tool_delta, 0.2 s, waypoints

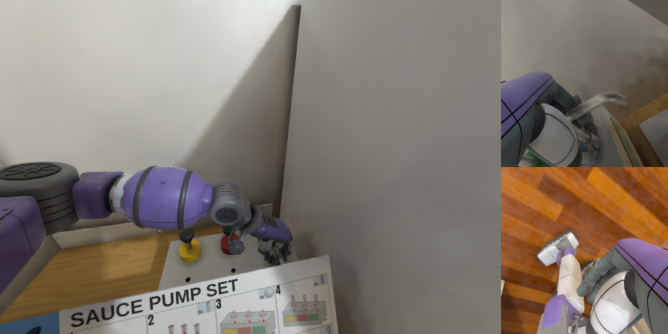R 187 859 -251, -28 51 82, -23 79 -57, 30, tips 15 25 124, 21 69 125, 4 69 126, -12 70 122. L 63 407 286, 3 100 1, -97 3 -25, 8, tips 15 -34 124, 24 -58 125, 7 -57 125, -10 -43 55. Base. Camera 1330, 0 45 89, 100 0 0

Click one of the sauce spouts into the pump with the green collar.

R500500500500500500501t500500500i500500500r500500500 L501500501500500500492t503482494i496514494m499507497r500500500
